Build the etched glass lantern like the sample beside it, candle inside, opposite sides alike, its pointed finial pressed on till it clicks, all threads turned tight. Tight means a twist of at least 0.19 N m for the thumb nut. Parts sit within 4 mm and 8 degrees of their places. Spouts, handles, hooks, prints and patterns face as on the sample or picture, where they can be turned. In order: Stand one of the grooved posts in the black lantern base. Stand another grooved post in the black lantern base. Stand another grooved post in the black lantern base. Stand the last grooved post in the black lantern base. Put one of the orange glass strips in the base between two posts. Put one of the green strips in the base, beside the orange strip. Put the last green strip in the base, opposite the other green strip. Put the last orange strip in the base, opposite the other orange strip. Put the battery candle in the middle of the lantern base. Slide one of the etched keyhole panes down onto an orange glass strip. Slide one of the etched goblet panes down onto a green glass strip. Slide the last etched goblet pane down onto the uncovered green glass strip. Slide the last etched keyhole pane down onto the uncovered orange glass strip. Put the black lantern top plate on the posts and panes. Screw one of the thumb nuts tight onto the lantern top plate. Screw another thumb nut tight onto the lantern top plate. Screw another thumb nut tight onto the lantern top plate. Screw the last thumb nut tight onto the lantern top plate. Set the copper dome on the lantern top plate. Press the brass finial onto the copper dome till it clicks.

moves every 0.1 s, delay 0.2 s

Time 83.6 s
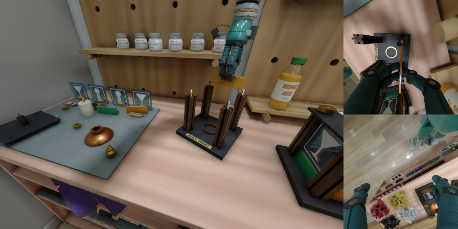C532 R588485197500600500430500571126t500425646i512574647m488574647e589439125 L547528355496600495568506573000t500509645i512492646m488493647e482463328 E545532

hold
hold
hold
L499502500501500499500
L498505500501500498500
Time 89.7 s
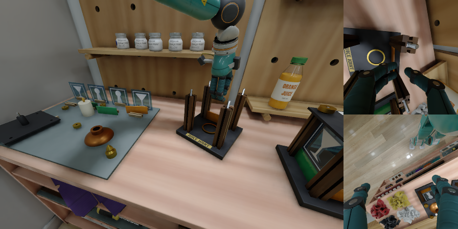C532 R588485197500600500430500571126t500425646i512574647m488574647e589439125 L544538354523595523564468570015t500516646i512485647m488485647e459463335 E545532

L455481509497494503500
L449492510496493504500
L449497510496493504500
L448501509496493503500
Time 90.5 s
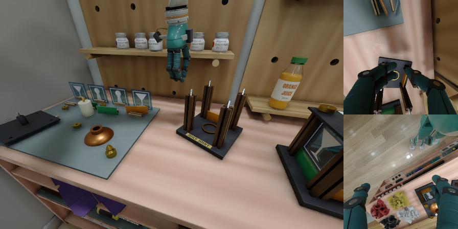C532 R587484197500600500430500571126t500425646i512574647m488574647e589439125 L504530361511598516552481583016t500517646i512484647m488484647e428453333 E545532

L449510509495493503500
L449511510496493503500
L450512510496493503500
L450514510495493502500
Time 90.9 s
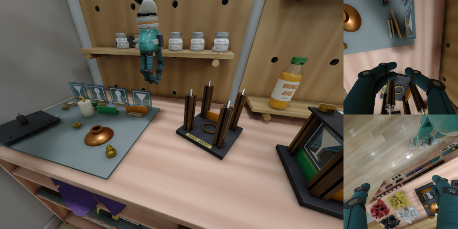C532 R588484197500600500430500571126t500425646i512574647m488574647e589439125 L481534365506599510543489589016t500517646i512484647m488484647e414452329 E545532

L450515509495493502500
L450516509496493502500
L451518509496493502500
L451520509495493502500
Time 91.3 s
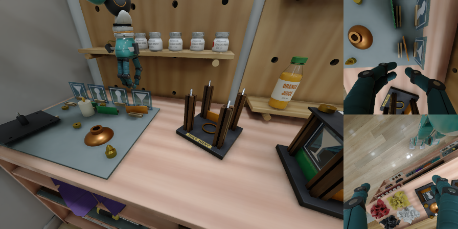C532 R588484198500600500430500571126t500425646i512574647m488574647e589439125 L462539368502600504535496594016t500517646i512484647m488484647e407452325 E545532

L452521509496493502500
L453521509496493502500
L455521509496494502500
L464521507497495501500e502504502
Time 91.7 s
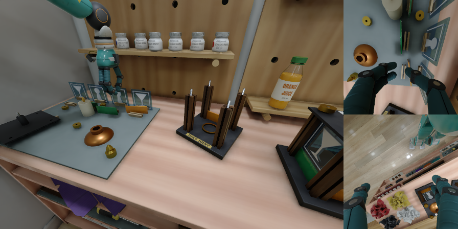C532 R588484198500600500430500571126t500425646i512574647m488574647e589439125 L439549373499600497524503597016t500517646i512484647m488484647e402453322 E545532

L474521504498497501500
L487517503499498500500
L494515501
L499509500
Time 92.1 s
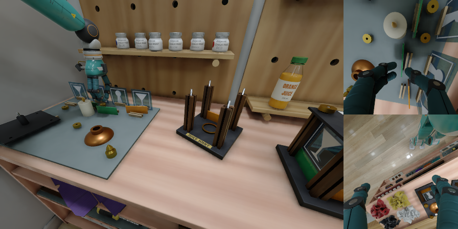C532 R588484197500600500430500571126t500425646i512574647m488574647e589439125 L427558375499600493519508598016t500517646i512484647m488484647e403456324 E545532

hold
hold
hold
L501504501
L501509501500501500500
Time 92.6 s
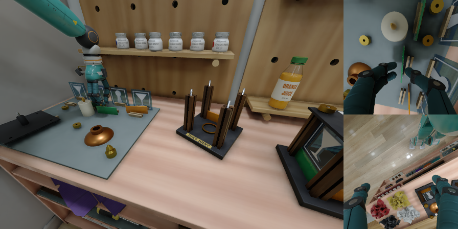C532 R588484197500600500430500571126t500425646i512574647m488574647e589439125 L427560375499600493518507598016t500517646i512484647m488484647e403457324 E545532

L500514500
L500516500
L500515500
L500512500
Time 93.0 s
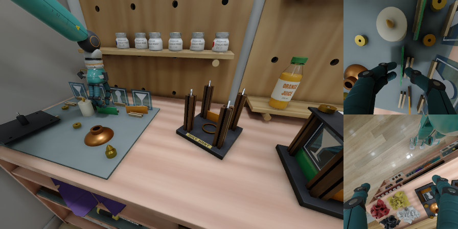C532 R588484198500600500430500571126t500425646i512574647m488574647e589439125 L427565375499600493519508598016t500517646i512484647m488484647e405460326 E545532

hold
L500502500
hold
Lt500494500i500506500m500505500
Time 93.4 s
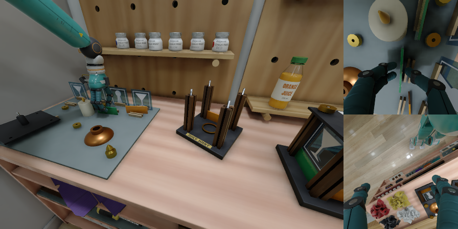C532 R588484197500600500430500571126t500425646i512574647m488574647e589439125 L427568375499600493519507598016t500517646i512484647m488484647e406462326 E545532

hold
Lt500494500i500506500m500506500
Lt500494500i500506500m500506500
Lt500494500i500506500m500506500
Lt500497500i500506500m500506500
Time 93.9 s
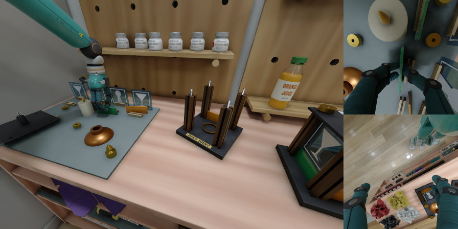C532 R588484197500600500430500571126t500425646i512574647m488574647e589439125 L427568375499600493519507598003t500510646i512490647m488490647e406462326 E545532

Lt500496498i500504498m500503498
Lt500489494i500508495m500507495
Lt500483491i500511494m500511494
Li500512494m500512494
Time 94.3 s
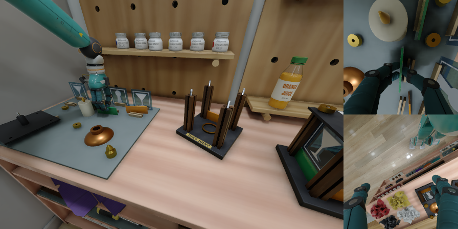C532 R588484198500600500430500571126t500425646i512574647m488574647e589439125 L427568375499600493519507598000t500509646i512492647m488492647e406462326 E545532

hold
hold
L500493500m500512495
L503486500
L514479498500496500500
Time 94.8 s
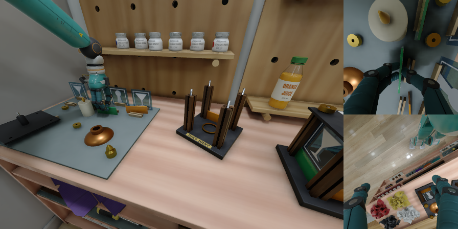C532 R588484198500600500430500571126t500425646i512574647m488574647e589439125 L427568375499600493519508598000t500508645i512492647m488492646e406462326 E545532

L527475494500492500500
L538472492500489501500
L544473491500487501500
L547474490500486500500
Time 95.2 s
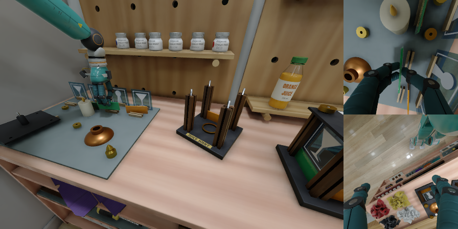C532 R588484197500600500430500571126t500425646i512574647m488574647e589439125 L435559373499600493512507599000t500508645i512492647m488492646e405457325 E545532

L547474490499486500500
L548475490499486500500
L548476490500486500500
L548477490500485500500
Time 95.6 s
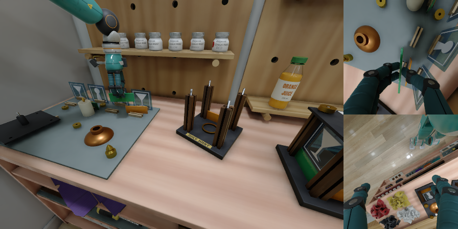C532 R587484197500600500430500571126t500425646i512574647m488574647e589439125 L455547369500600493491507599000t500508645i512492647m488492646e409454327 E545532

L548477490500485500500e521495508
L549478489500485500500e526494509
L550479489500485500500
L550481489499485500500
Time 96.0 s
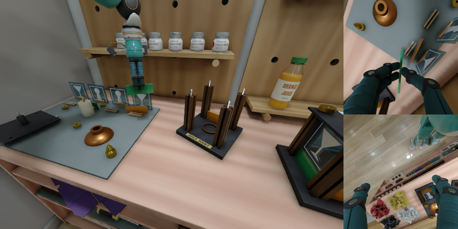C532 R588484198500600500430500571126t500425646i512574647m488574647e589439125 L475537365502600494470507595000t500508645i512492647m488492646e418452330 E545532

L549482490499486500500
L550482490500485500500
L551482489501485500500
L551484489500485500500
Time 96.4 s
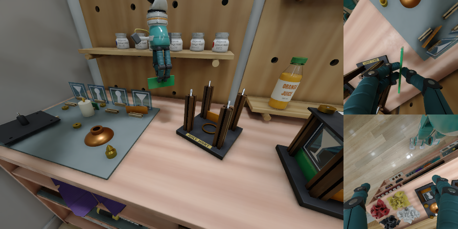C532 R588485198500600499430500571126t500425646i512574647m488574647e589439125 L497529360503600493450507587000t500508645i512492647m488492646e432452334 E545532

L549486490500486499500
L541490491500488499500
L532496493500490500500
L520505496500493500500
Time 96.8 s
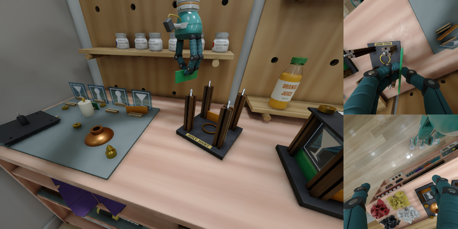C532 R588485198500600499430500571126t500425646i512574647m488574647e589439125 L518523356505600495433507574000t500508645i512492647m488492646e447451335 E545532

L510512498
L503515499
L501513500
L500507500
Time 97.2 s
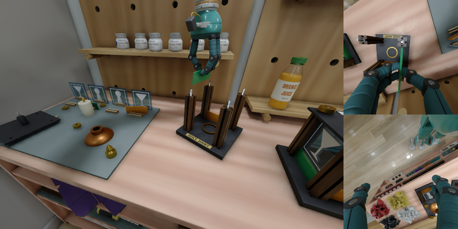C532 R588485198500600500430500571126t500425646i512574647m488574647e589439125 L526525354505600495427507568000t500508645i512492647m488492646e453453335 E545532

Le501497499
hold
hold
L500501500500499500500
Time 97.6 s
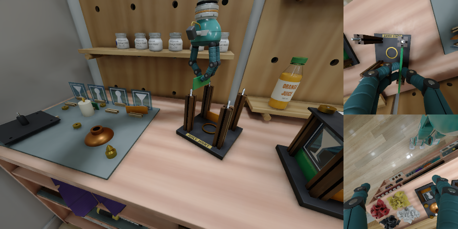C532 R588484197500600500430500571126t500425646i512574647m488574647e589439125 L526528354506600495427507568000t500508645i512492647m488492646e453453334 E545532

hold
hold
hold
L500502499501499500500
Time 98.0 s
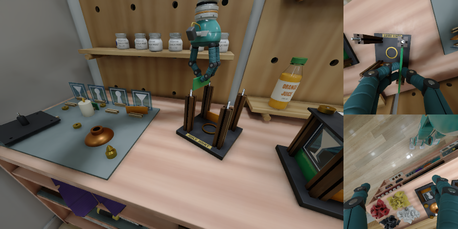C532 R588485198500600500430500571126t500425646i512574647m488574647e589439125 L526528354506600495427507568000t500508645i512492647m488492646e453454335 E545532

L500505498501498500500
L499506498
L499505499500499500500
L500503500
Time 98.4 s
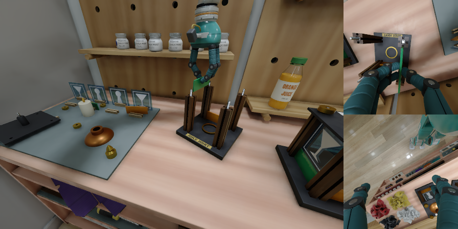C532 R588485198500600500430500571126t500425646i512574647m488574647e589439125 L526530354506600496425507566000t500508645i512492647m488492646e453454335 E545532

hold
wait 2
L499501500
L499503500
L500504500
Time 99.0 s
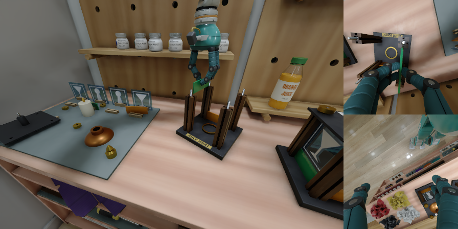C532 R588485197500600500430500571126t500425646i512574647m488574647e589439125 L526531354506600496425507566000t500508645i512492647m488492646e453454335 E545532

L500505500
L500505500
L500505500
hold
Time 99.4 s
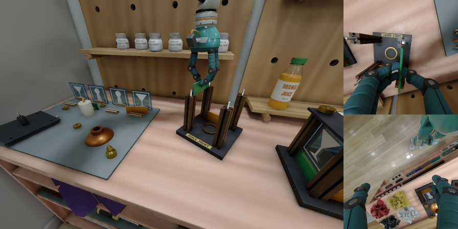C532 R588485197500600500430500571126t500425646i512574647m488574647e589439125 L526533354506600496425507566000t500508645i512492647m488492646e453455335 E545532

hold
hold
L500506500t500487494i500510496m500509497
L500513499t500489494i500509496m500507497
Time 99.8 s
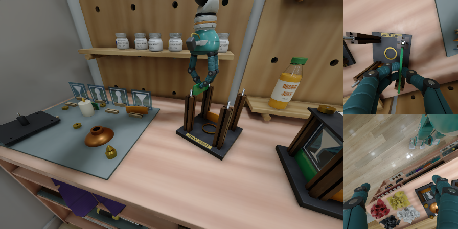C532 R588485197500600500430500571126t500425646i512574647m488574647e589439125 L526534354506600496425507566000t500508645i512492647m488492646e454456335 E545532

L500520499502500502500t500491496i500508497m500506498
L500524499505500505500t500492496i500507497
L501526498508500509500i500506497m500505498
L502526498510500511500t500493497i500506498
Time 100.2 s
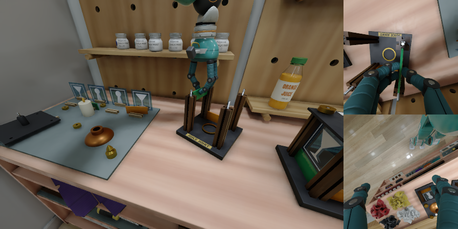C532 R588485198500600500430500571126t500425646i512574647m488574647e589439125 L526541353502600499425502566000t500508645i512492647m488491647e456459335 E545532

L502526498510500512500i500505498
L502527498510499512500t500493497m500504498
L501527499509500510500m500504499
L501526499507500507500t500493497
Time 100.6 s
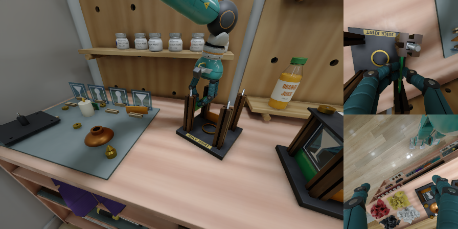C532 R588485198500600500430500571126t500425646i512574647m488574647e589439125 L526553353485598513426480564000t500509646i512492647m488492646e469463333 E545532

L500524499504500504500
L499522499
L500517500i500504499m500503499
L500511500
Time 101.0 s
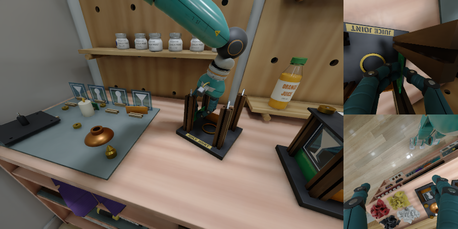C532 R588485198500600500430500571126t500425646i512574647m488574647e589439125 L526563353479596520428471563001t500510646i512492647m488492647e475470330 E545532

L500505500
hold
hold
Lt500495498i500503499
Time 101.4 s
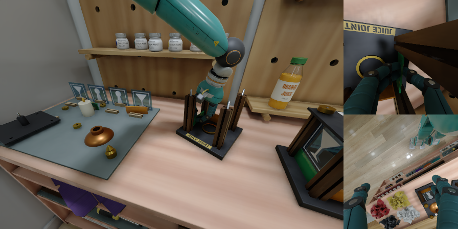C532 R588485197500600500430500571126t500425646i512574647m488574647e589439125 L526566353479596520428471563001t500510646i512492647m488491647e476472330 E545532

Lt500498500i500501500m500501500
Lt500501500i500499500m500499500
Lt500502500i500498500m500498500
Lt500503499i500496500m500496500
Lt500504499i500495500m500495500
Lt500505499i500494500m500495500
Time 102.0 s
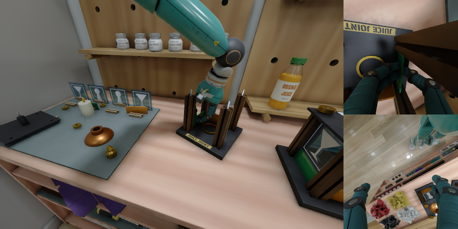C532 R588485198500600500430500571126t500425646i512574647m488574647e589439125 L526566353479596520428471563005t500512646i512490647m488489647e476472330 E545532

hold
Lt500502500
Li500499500
hold
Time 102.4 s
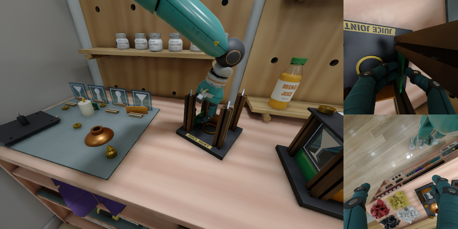C532 R588485197500600500430500571126t500425646i512574647m488574647e589439125 L526566353479596520428471563015t500517646i512484647m488485647e476472330 E545532

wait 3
L500494500
L499485500
L498472501500499500500
L493464504500496499500t500501500i500499500m500499500
L480466512499490498500e477475508
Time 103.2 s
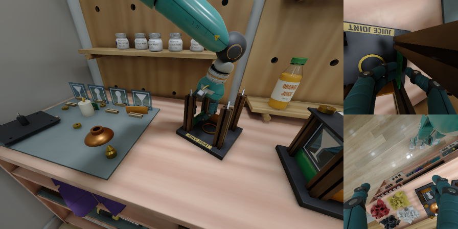C532 R590485198500600500429500571126t500425646i512574647m488574647e592439125 L528560353479596520427471562015t500517646i512484647m488485647e476468331 E545532

L465474520498484498500
L456482524498479497500
L455485525498478497500
L453490524498477497500
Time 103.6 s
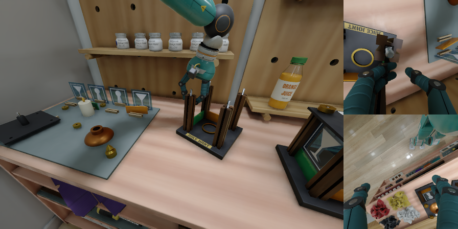C532 R588484198500600500430500571126t500425646i512574647m488574647e589439125 L513547360479597514415475546017t500518646i512483647m488484647e461459335 E545532

L453491523499477497500
L452492522499478496500
L452494521499478496500
L452495520500478496500
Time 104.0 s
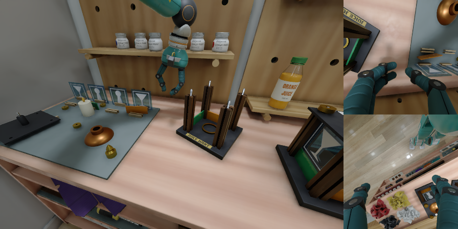C532 R588484197500600500430500571126t500425646i512574647m488574647e589439125 L493543370481598505403481516017t500518646i512483647m488484647e443456336 E545532

L452496518500478496500
L451497517500478496500
L450498516501477497500
L450500514501477497500e471495491
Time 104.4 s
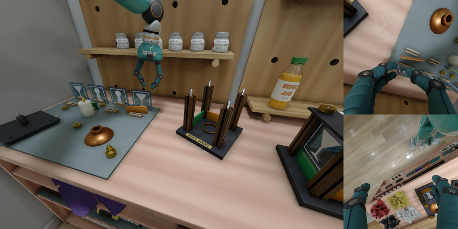C532 R588484197500600500430500571126t500425646i512574647m488574647e589439125 L472542377487599499402487483017t500518646i512483647m488484647e428455333 E545532

L450501513502478496500e472494490
L450502512502478496500
L449504510502478497500
L449505509502478497500
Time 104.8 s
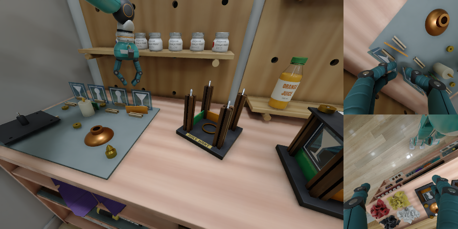C532 R588484197500600500430500571126t500425646i512574647m488574647e589439125 L451542383494600498413493452017t500518646i512483647m488484647e415453329 E545532

L448506508503478497500
L448507506503478497500
L448508505503478497500
L448510504503477498500
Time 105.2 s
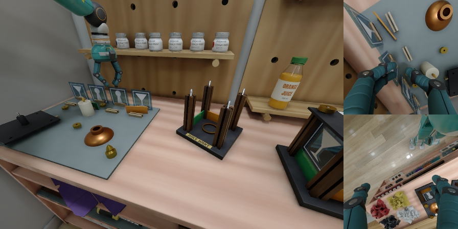C532 R588484197500600500430500571126t500425646i512574647m488574647e589439125 L431544386498600500430498429017t500518646i512483647m488484647e407453325 E545532

L448512502504478498500
L453513502504480498500
L459514502503483499500
L472519501502489499500
